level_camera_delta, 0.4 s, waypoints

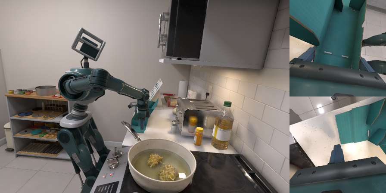R 9 421 881, 3 100 2, 11 -3 99, 0. L 9 451 1192, -5 79 -62, -100 1 9, 110. Base. Camera 470, 1 24 97, 100 -6 0

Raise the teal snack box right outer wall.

R501506493497500502500 L499502500500500501496 B500500500
